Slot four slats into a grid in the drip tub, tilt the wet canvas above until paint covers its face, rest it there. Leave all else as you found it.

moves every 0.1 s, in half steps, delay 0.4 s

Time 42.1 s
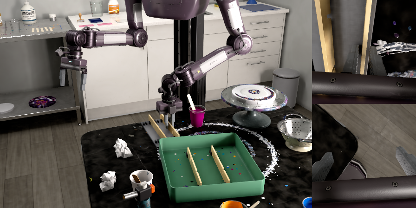C524 R403646631486597478415500553110e474610706 L511697627500600500595500531017e590605649

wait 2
L500484502
L500464500
L505442495500498500500
L507426485500492500500
L515424460500482500500
L524436436500474500500
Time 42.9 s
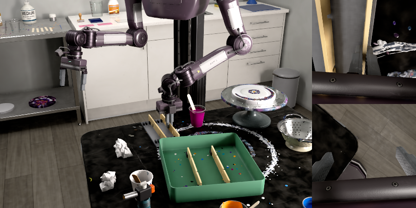C524 R403646631486597478415500553110e474610706 L510696627500600500595500531005e591605649

L531462421500468498500
L535484413500462498500
L534496409500462500500
L531498411500462500500
L533498411498464500500
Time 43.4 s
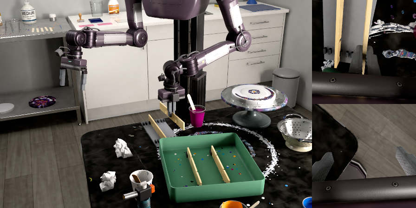C524 R403646631486597478415500553110e474610706 L514678618499600500591501542005e591605660

L533498411498464500500
L533498411498462500500
L533498411500462500500
L533498411500462500500
L533498411498462500500
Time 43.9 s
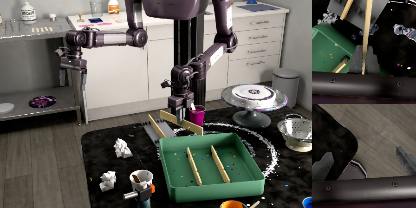C524 R403646631486597478415500553110e474610706 L522676594500600500570500571005e577608663

L533498411498464500500
L533498411500464500500
L533498411500462500500
L533498413498464500500
L533500413498464500500
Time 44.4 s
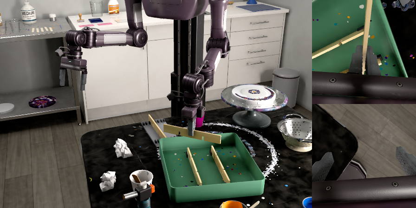C524 R403646631486597478415500553110e474610706 L531676569500600500540500592005e567610650

L532506415498464498500
L524528434498472500500e489476428
L517550457498480500500e488476442
L509548479e494484460
L503532497498498500500
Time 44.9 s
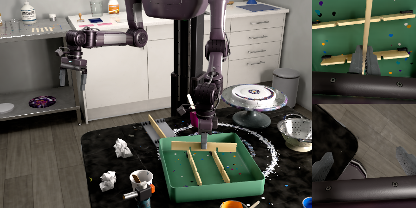C524 R403646631486597478415500553110e474610706 L540677544499600501506500600005e563607630

L499514504
hold
L499498504
hold
hold
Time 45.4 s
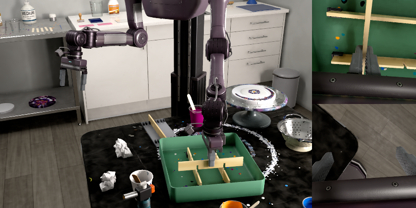C524 R403646631486597478415500553110e474610706 L544687532500600500490500599005e561603617

hold
hold
L499496504
hold
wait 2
L500500502
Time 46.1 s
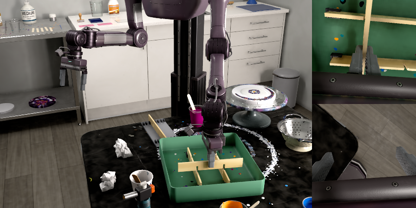C524 R403646631486597478415500553110e474610706 L544688533500600500490500600005e561603617

L500502500
L502504500
L502508502
L499510504
L500508502
L502508502
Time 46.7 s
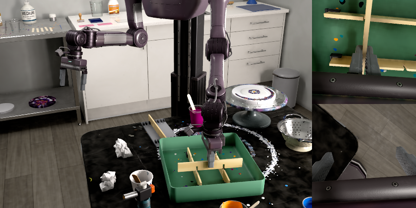C524 R403646631486597478415500553110e474610706 L544688533500600500490500600005e561603617

L502510502
L500510502
L500512502
L502514502
L502512502
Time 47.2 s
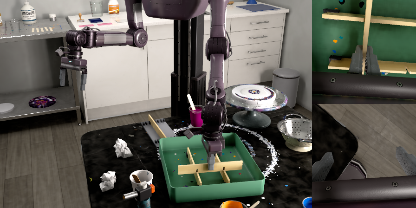C524 R403646631486597478415500553110e474610706 L544691533500600500490500600005e561602616

L502510502
L502510502
L500512502
L500510502
L502512502
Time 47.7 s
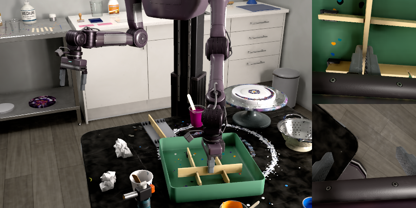C524 R403646631486597478415500553110e474610706 L544694533500600500490500600005e560601614

L499512504
L499510504
L500506502
L500506502
hold
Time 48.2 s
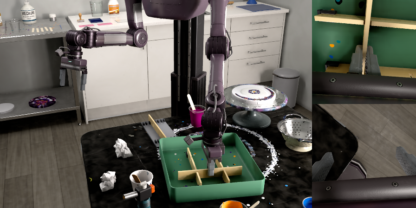C524 R403646631486597478415500553110e474610706 L544697533500600500490500600005e560600612

hold
hold
hold
L502500500500500500500
hold
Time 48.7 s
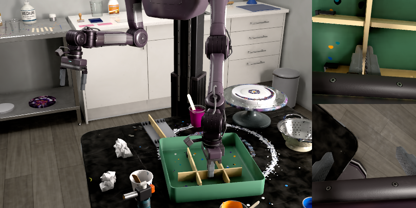C524 R403646631486597478415500553110e474610706 L544698533500600500490500600005e560599610

hold
hold
L502498502
L502498502500500500500
hold
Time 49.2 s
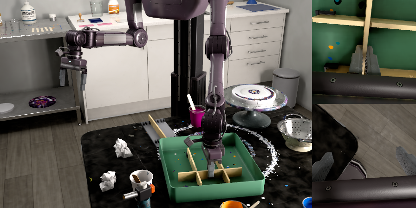C524 R403646631486597478415500553110e474610706 L544698533500600501490499600005e560599610

hold
L500498502500500500513
L499502504
L499506504
hold
hold
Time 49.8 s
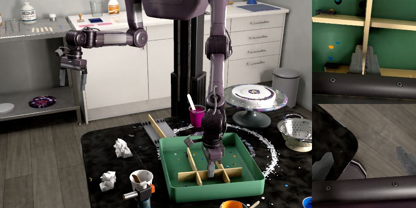C524 R403646631486597478415500553110e474610706 L544698532500600501490499600005e560599610

hold
hold
hold
hold
L499498504498500500500
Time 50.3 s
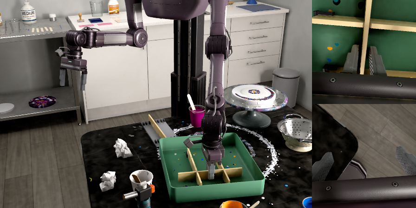C524 R403646631486597478415500553110e474610706 L544699532500600501490499600018e559598609

hold
hold
L502482502
L500466502
L498448508500502500500
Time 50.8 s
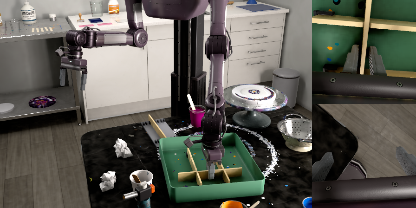C524 R403646631486597478415500553110e474610706 L544699533500600500490500600018e559598610

L495432515500506500500
L482428537500514500500
L469436559500524500500
L461460576500532500500
L458484583502534500500
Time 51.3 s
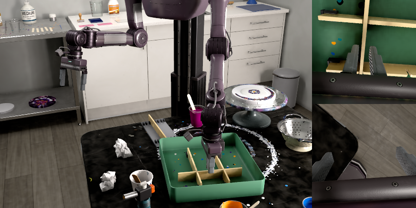C524 R403646631486597478415500553110e474610706 L544691533500600500491500600018e561601615

L455498585502536500500
L456502583500536500500
L456502583500536500500
L458500583502536500500
L458500583502534500500
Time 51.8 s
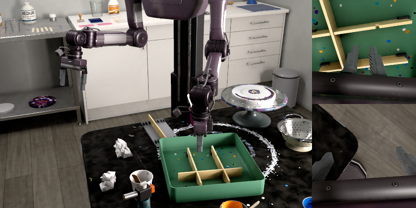C524 R403646631486597478415500553110e474610706 L535679551500600500517500599018e563608634

L458500583500534502500
L458500583500536502500
L458502583500536500500
L458502581500536500500
L458500581502534500500
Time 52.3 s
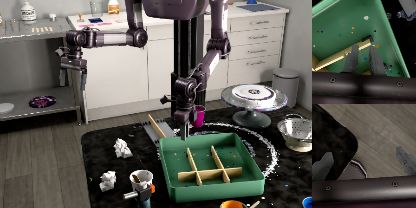C524 R403646631486597478415500553110e474610706 L522680573500600500549500587018e567610648

L456500583502534500500
L458500581500534500500
L458500581500536500500
L460500581500536500500
L461500576500532500500
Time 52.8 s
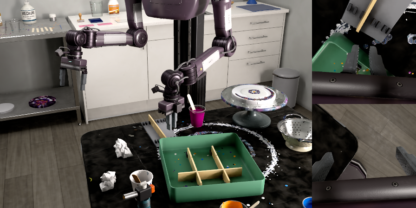C524 R403646631486597478415500553110e474610706 L510680596500600500575500566018e575609655

L465500566502528500500
L475500548502520502500
L485500532500512502500
L495500515500506500500
hold
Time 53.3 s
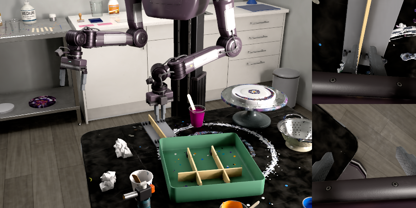C524 R403646631486597478415500553110e474610706 L499680617500600500592500539018e580608652

hold
hold
hold
hold
L502500500
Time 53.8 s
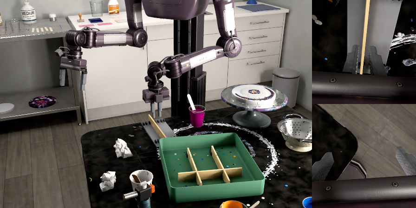C524 R403646631486597478415500553110e474610706 L496681623500600500595500531018e579609650

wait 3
L502510500
L502524500e498500498
L502536500
L502542500
L502544498
L502544500
L502536500
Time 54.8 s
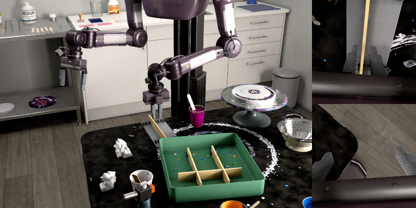C524 R403646631486597478415500553110e474610706 L496683622500600500595500531018e579609650

L502524502
L502512502
hold
hold
L502498500500500500482
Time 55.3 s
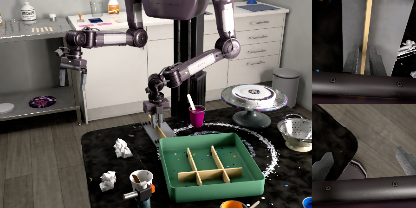C524 R403646631486597478415500553110e474610706 L496695622500600500595500531018e577609646

hold
hold
hold
hold
hold
hold
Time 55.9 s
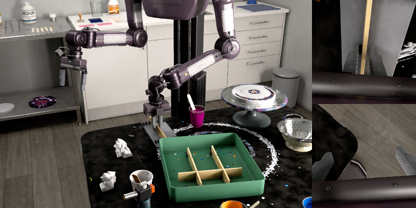C524 R403646631486597478415500553110e474610706 L496697622500600500595500531018e577609646

hold
L502484500
L502466500
L505444497500498500500
L511428488500492500500
L523428470500482500500
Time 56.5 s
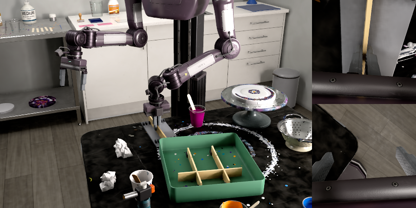C524 R403646631486597478415500553110e474610706 L496697622500600500595500531005e577609646

L534438454500472500500
L543458444500466500500
L545480440500462500500
L543494442500462500500
L544498440500464500500
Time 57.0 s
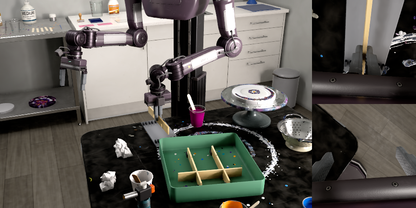C524 R403646631486597478415500553110e474610706 L499682619500600500593500537005e580608652

L544500440500464498500
L543500442498464498500
L544498440498464500500
L544498440500462500500
L543498442500462500500
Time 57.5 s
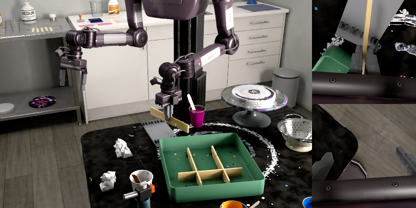C524 R403646631486597478415500553110e474610706 L510676602499600501575500567005e578608660

L543498442498464500500
L544498440498464500500
L544498440500464500500
L544498440500464500500
L544500440498464500500
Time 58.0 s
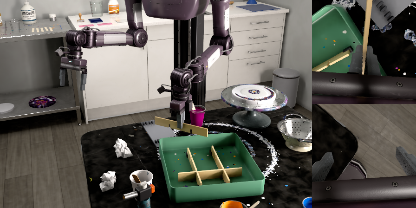C524 R403646631486597478415500553110e474610706 L522676586500600501547500588005e572609659

L543502442498464500500
L543508444500464500500
L536528455500470500500
L526548467498480498500
L514546483498490498500
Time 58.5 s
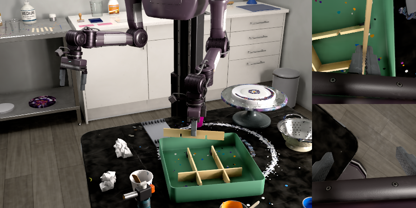C524 R403646631486597478415500553110e474610706 L534676569499600500514500599005e567610652

L505532495
L499516504
hold
hold
hold
